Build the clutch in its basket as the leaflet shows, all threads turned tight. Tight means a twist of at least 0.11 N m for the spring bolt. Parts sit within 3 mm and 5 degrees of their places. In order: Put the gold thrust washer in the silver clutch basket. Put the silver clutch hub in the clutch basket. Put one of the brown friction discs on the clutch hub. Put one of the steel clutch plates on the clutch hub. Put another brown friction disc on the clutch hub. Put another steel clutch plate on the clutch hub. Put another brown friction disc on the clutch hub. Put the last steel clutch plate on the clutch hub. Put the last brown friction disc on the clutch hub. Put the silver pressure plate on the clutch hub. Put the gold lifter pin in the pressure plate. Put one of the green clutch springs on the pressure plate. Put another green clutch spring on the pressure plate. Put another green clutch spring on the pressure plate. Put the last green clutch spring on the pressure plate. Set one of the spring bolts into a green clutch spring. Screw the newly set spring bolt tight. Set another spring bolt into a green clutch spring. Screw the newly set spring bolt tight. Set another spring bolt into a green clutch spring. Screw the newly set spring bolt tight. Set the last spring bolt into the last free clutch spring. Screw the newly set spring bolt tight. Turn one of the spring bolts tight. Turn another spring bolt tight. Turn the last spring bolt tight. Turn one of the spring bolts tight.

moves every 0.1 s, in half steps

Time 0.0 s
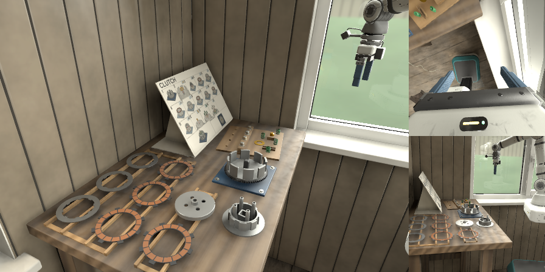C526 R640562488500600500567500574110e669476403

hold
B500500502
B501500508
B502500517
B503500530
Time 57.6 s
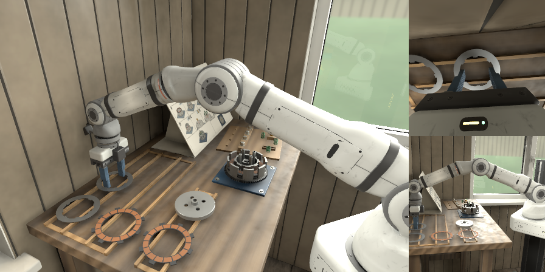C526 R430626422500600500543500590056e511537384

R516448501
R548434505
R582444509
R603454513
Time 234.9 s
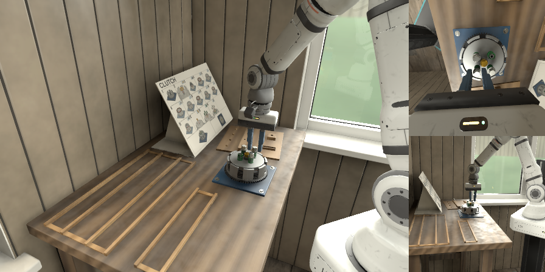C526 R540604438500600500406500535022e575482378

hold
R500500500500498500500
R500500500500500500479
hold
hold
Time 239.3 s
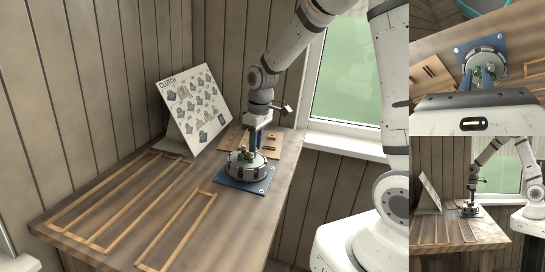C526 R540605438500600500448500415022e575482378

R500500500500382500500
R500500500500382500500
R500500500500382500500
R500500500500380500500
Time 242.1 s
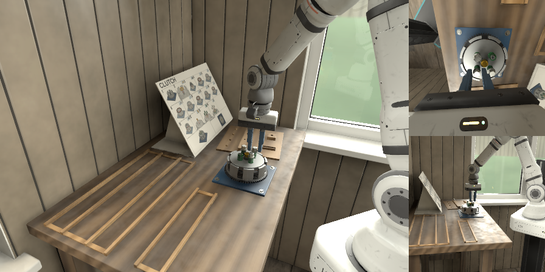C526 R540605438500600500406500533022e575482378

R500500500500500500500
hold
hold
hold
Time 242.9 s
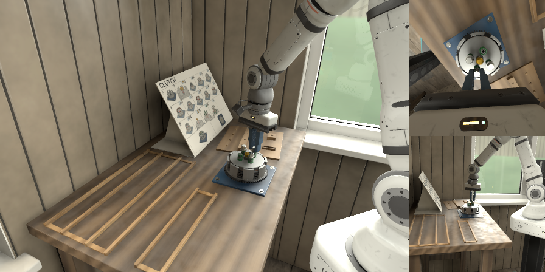C526 R540604438500600500442500582013e575482378

R500500498500618500500
R500500498500618500500
R500500498500620502500
R500500498500620502500
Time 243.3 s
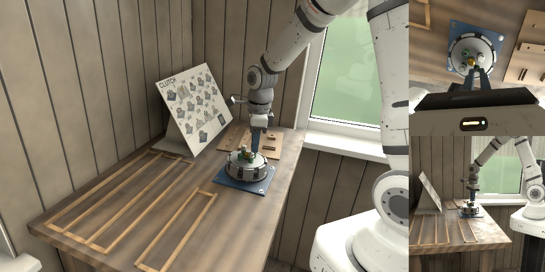C526 R540605438500600500521500598013e575482378

R500500498500620500500
R500500498500618500500
R500500498500618502500
R500500498500620502500
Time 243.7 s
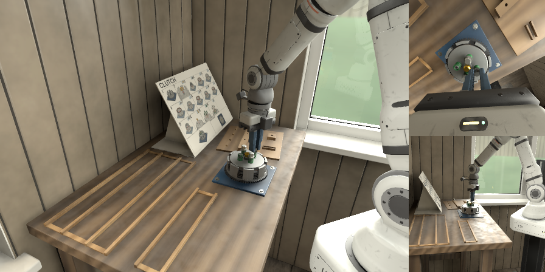C526 R540605438500600501587500550013e575482378

R500502498500620502500
R500500498498618500500
R500500498498618502500
R500500498500620502500
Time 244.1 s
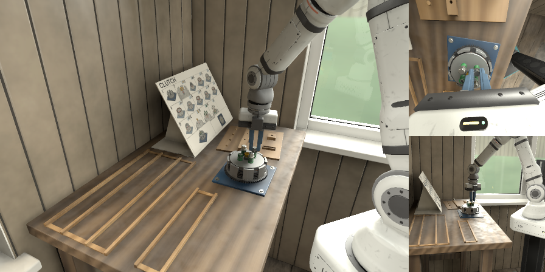C526 R540605438500600500595500469013e575482378

R500500498500620500500
R498500498500618500500
R498500498500618500500
R498500498500620502500
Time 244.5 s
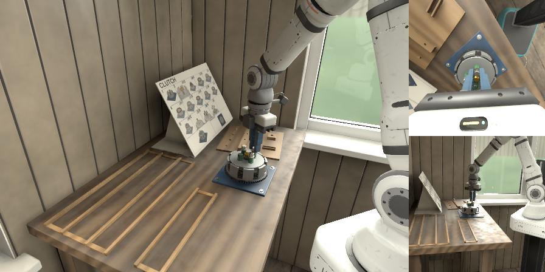C526 R540605438501600500541500409013e575482378

R498500498500620502500
R498500498500618502500
R498500498500618500500
R498500498500616500500
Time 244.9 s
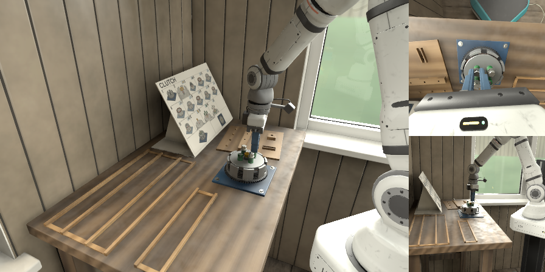C526 R540605438500600500460500409013e575482378

R498500500500598500500
R500500500500572500510
R500500500500540500509
hold
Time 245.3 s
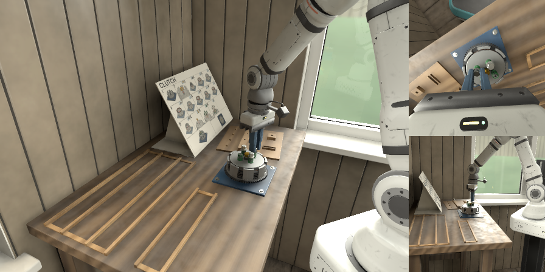C526 R540605438500600500424500434018e575482378

hold
hold
hold
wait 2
R500500500500454500500
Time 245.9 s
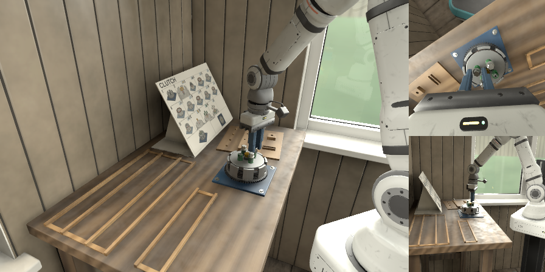C526 R540605438500600500426500433022e575482379

R500500500500408500500
R500500500500384500500
R500500500500382500500
R500500500500382500500
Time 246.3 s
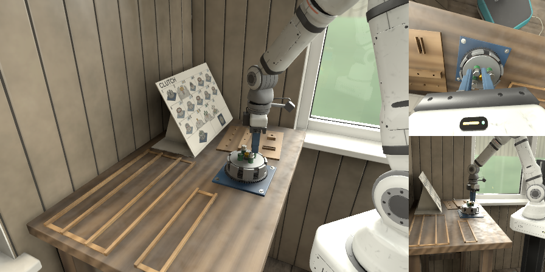C526 R540605438500600500486500401022e575482378

R500500500500382500500
R500500498500380500500
R500500498500380500500
R500500500500382500500
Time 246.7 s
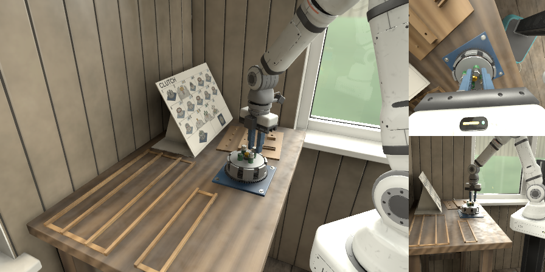C526 R540605438500600500572500431022e575482378

R500500500500382500500
R500500500500380498500
R500500500500380498500
R498498500500382500500
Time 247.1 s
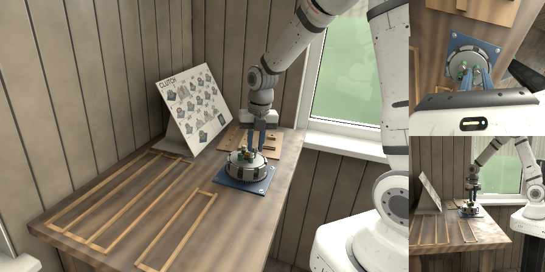C526 R540605438500600500600500507022e575482378

R500500500500382500500
R500500500500382500500
R500500500500380498500
R500500500500380498500
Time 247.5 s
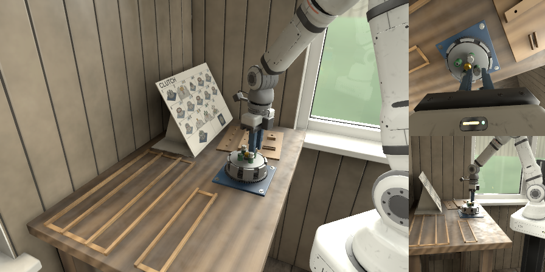C526 R540605438500600500562500579022e575482378

R500500500500382498500
R500500500500382500500
R500498500500380500500
R500498500500380500500
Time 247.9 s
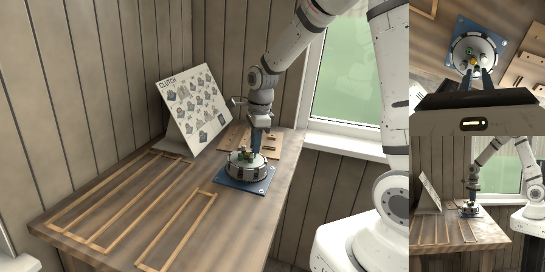C526 R540605438500600500483500598022e575482378

R500500500500382498500
R500500500500382498500
R500500500500384500500
R500500500500402500500
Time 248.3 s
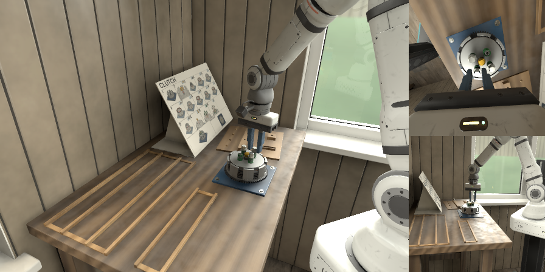C526 R540605438500600500416500555022e575482378

R500500500500428500500
R500500500500460500500
hold
hold
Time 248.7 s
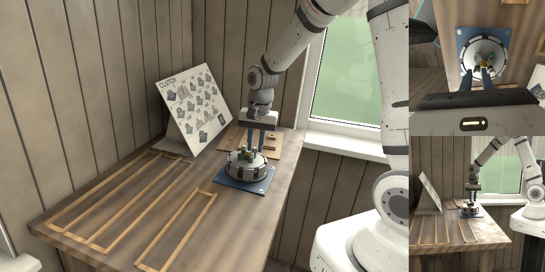C526 R540605438500600500406500533022e575482378

R500500500500500500479
hold
hold
hold
hold
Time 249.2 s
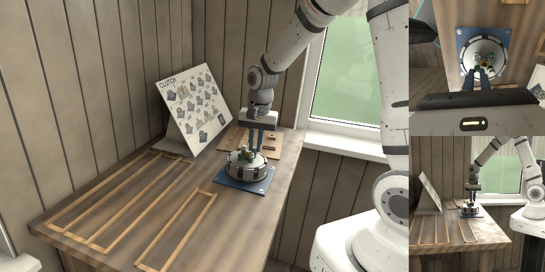C526 R540605438500600500405500533013e575482378

hold
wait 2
R500500500500548500500
R500500500500594500500
R500500500500616500500
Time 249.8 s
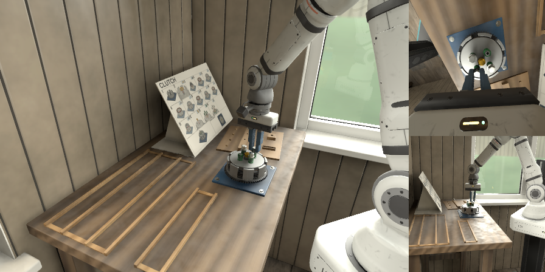C526 R540605438500600500427500568013e575482378

R500500498500618500500
R500500498500620500500
R500500498500620502500
R500500498500618502500
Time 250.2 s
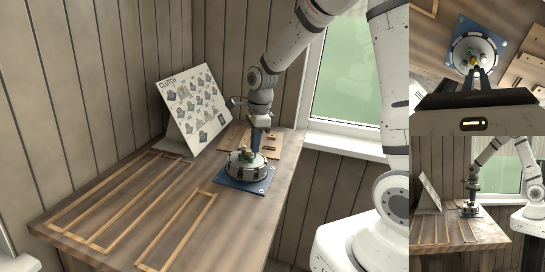C526 R540605438500600500501500600013e575482378

R500500498500618500500
R500500498500618500500
R500500498500620500500
R500500498500620500500
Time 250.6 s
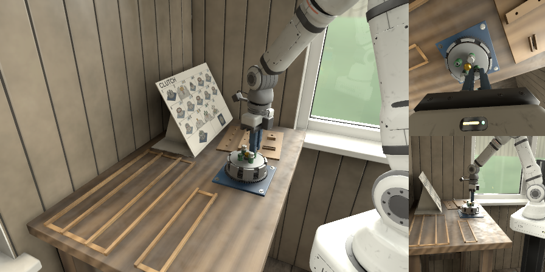C526 R540605438500600500575500566013e575482378

R500500498500618502500
R500500498500618502500
R500500498500620502500
R500500498500620500500
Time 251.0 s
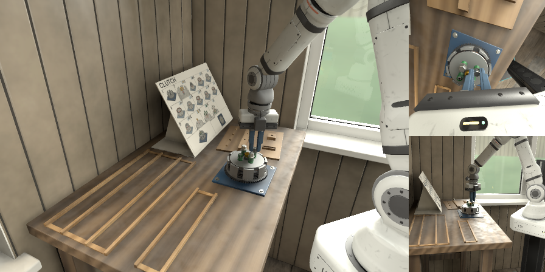C526 R540605438500600500599500489013e575482378

R500500498500618500500
R498500498500618502500
R498500498500620502500
R498500498500620502500
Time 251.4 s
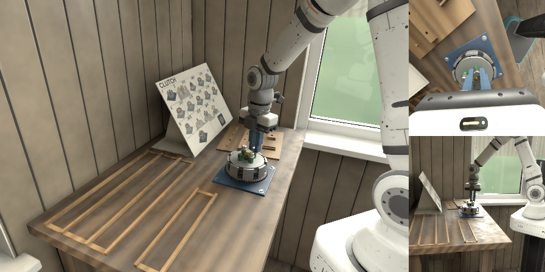C526 R540605438500600500558500419013e575482378

R498500498500618502500
R498500498500618502500
R498500498500618500500
R498500498500620500500
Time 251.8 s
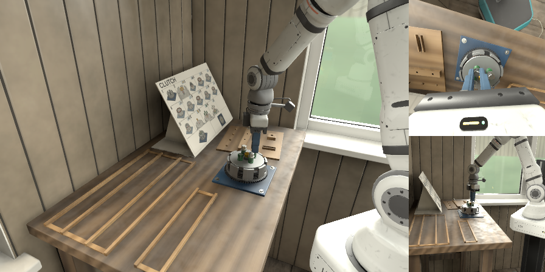C526 R540605438500600500479500402013e575482378

R498500498500616502500
R500500498500598502500
R498500500500572500510
R498500500500540500509
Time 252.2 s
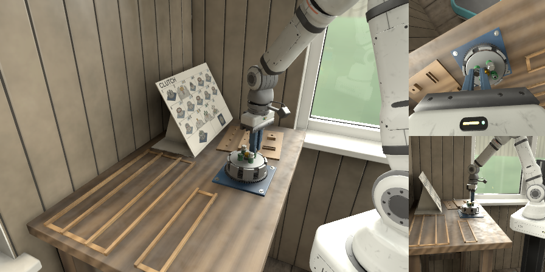C526 R540605438500600500426500433016e575482379

hold
hold
R500498500500500500500
hold
R500500500
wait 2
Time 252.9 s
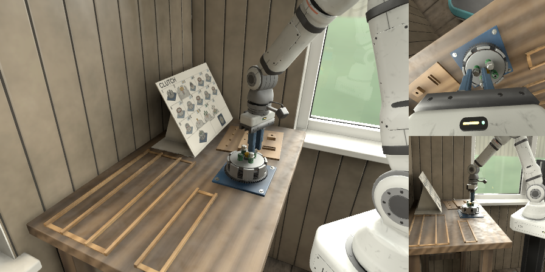C526 R540605438500600500424500435022e574482379

R500500500500456500500
R500500500500412500500
R500500500500390500500
R500500500500388500500
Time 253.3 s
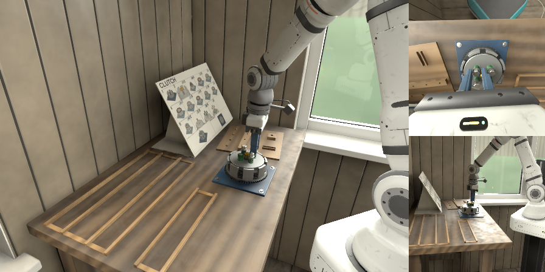C526 R540605438500600500473500404022e574482379

R500498500500386500500
R500498500500386500500
R500500500500388500500
R500500500500388500500
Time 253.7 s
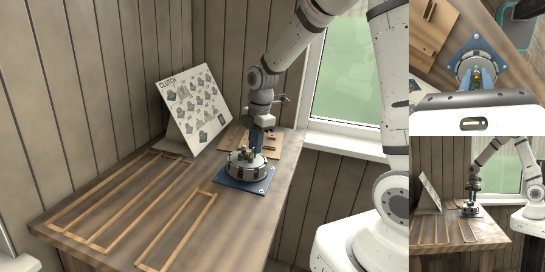C526 R540605438500600500541500409022e575482378

R500500500500388498500
R500500500500386498500
R500500500500386500500
R500500500500388500500
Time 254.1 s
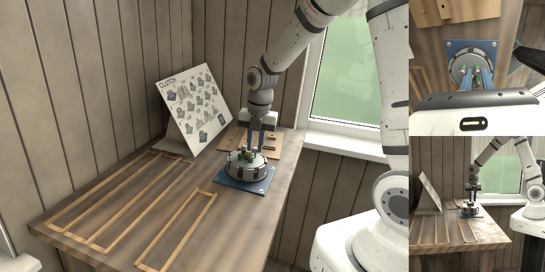C526 R540605438500600500597500475022e574482379

R502500500500388500500
R500500500500388500500
R500500500500388500500
R500500500500386498500
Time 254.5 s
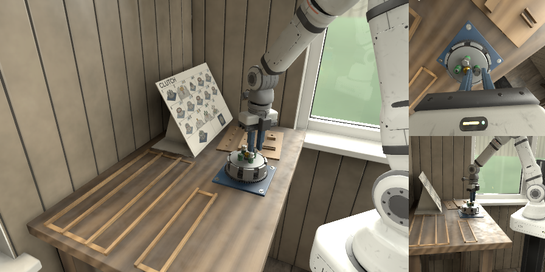C526 R540605438500600500586500551022e575482379

R500498500500386498500
R500500500500388500500
R500500500500388500500
R500500500500390500500
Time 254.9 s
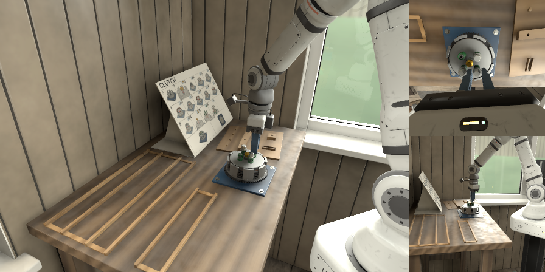C526 R540605438500600500524500597022e575482379

R500498500500406498500
R500500500500430500500
R500500500500460500500
hold
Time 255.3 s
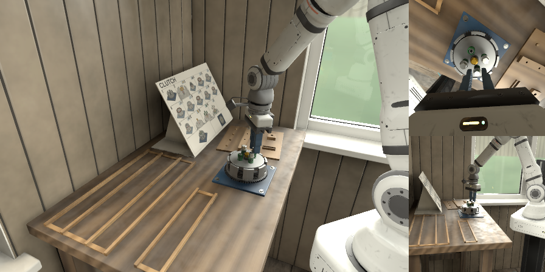C526 R540605438500600500481500598022e575482379

hold
R500500498500500500493
hold
hold
hold
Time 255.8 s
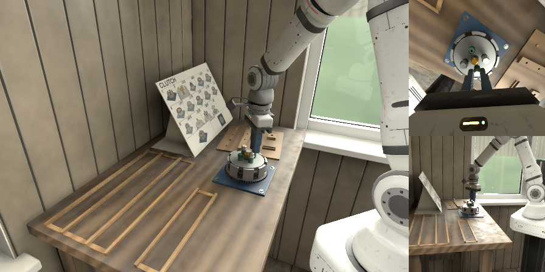C526 R540605438500600500481500598015e575482379

hold
R500506500
R500512500500500500485
hold
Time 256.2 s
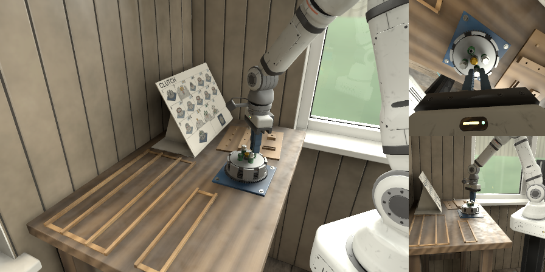C526 R540605438500600500481500598013e574482379

R500510498
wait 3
R500520498
R500526498500508500500
R500528498498546500500
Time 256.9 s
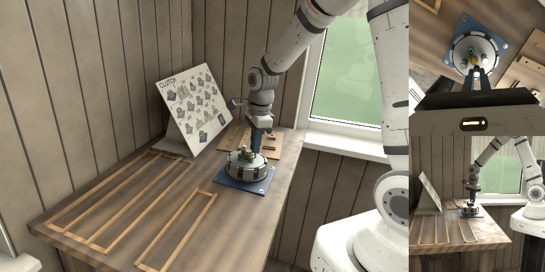C526 R540605438499600501486499599013e574482379

R500528498498590500500
R500528498498614500500
R500528498498620500500
R500528498498620500500
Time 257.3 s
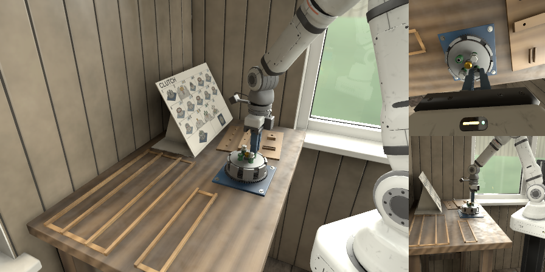C526 R540606438500600500559500581013e574482379

R500528498498620500500
R500528498498620500500
R500528498498620500500
R500528498498620500500
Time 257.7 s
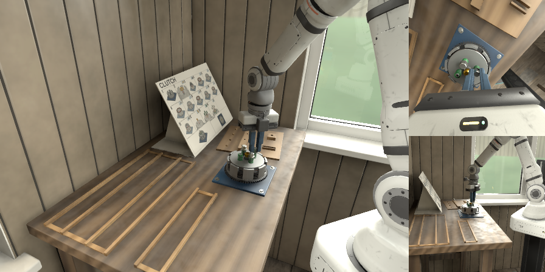C526 R540606438500600500599500511013e574483379

R500528498498622500500
R500528498500622500500
R500528498500620500500
R500528498498620500500
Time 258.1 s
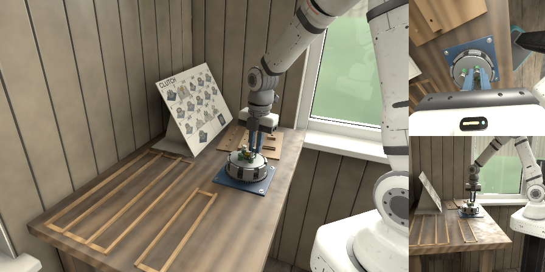C526 R540606438500600501575501433013e574482379

R500528498498620500500
R500528498498620500500
R500528498500620500500
R500528498500622500500
